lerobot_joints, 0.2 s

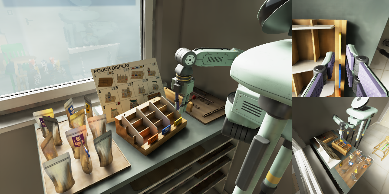R joints 68 109 -59 136 125 -95 -26, 498 40 135, 1 0 -100, -98 -20 -1, 20. Torso joints 601. Base. Camera -19 570 585, 74 -48 -48, -55 -84 0
{"j1.pos": 67.8, "j2.pos": 109.4, "j3.pos": -59.1, "j4.pos": 136.4, "j5.pos": 124.9, "j6.pos": -95.4, "j7.pos": -25.9, "grip.pos": 17, "t1.pos": 601.5, "forward.pos": 0.0, "left.pos": 0.0, "turn_left.pos": 0.0}

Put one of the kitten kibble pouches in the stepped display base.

{"j1.pos": 67.6, "j2.pos": 109.5, "j3.pos": -59.1, "j4.pos": 136.4, "j5.pos": 124.9, "j6.pos": -95.4, "j7.pos": -25.8, "grip.pos": 17, "t1.pos": 601.5, "forward.pos": 0.0, "left.pos": 8.3, "turn_left.pos": 0.0}
